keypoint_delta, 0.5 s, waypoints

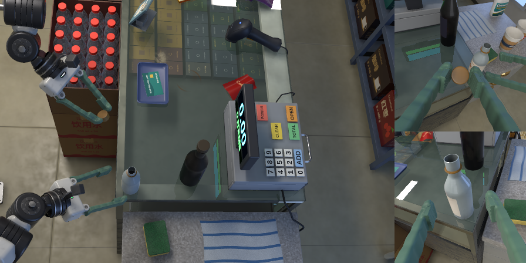R -37 1261 382, 77 47 44, 50 0 -87, 78. L -77 1144 540, 73 55 -41, -49 0 -87, 26. Camera 2309, 14 91 40, 99 -15 0

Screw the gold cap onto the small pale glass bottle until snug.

R519512511500499501500500501 L500500499513499523487499477
